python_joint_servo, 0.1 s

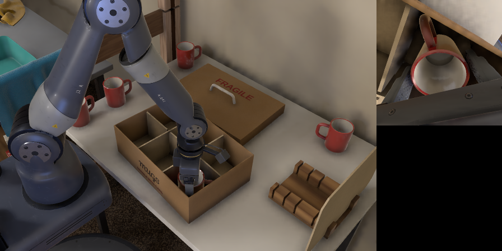R joints 36 38 112 -1 30 14, 338 -206 71, 0 -1 -100, -76 -65 1, 83. Torso joints 482. Base. Camera -147 -693 914, 51 53 -68, 72 -70 0
arm.servo_j([0.632, 0.672, 1.948, -0.019, 0.516, 0.251])
arm.gripper.move(0.083)
torso.move(0.482)
base.move(0.000, 0.000, 0.000)

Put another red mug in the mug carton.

arm.servo_j([0.632, 0.579, 1.942, -0.016, 0.614, 0.248])
